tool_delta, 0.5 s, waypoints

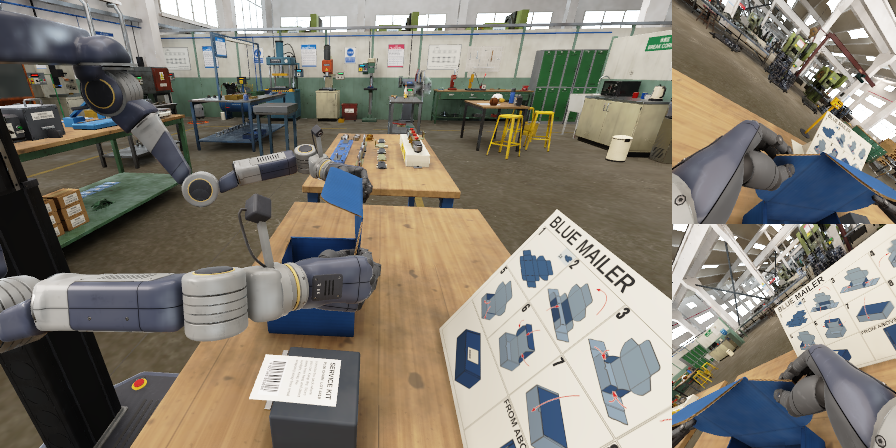R 34 263 464, 26 25 93, 96 0 -27, 0, tips 15 39 124, 20 51 125, 5 51 125, -12 51 121, -28 51 109. L 54 264 782, 13 24 -96, -99 0 -14, 0, tips 16 -41 124, 26 -52 125, 4 -53 125, -13 -53 122, -27 -54 109. Base. Camera 1262, 0 41 91, 100 0 0

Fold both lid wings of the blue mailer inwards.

R499500499498500501500t504531484i500482492m501490495r500498499l501498499 L501500499502501500500t503468483i494515493m500509495r501505498 B500500500
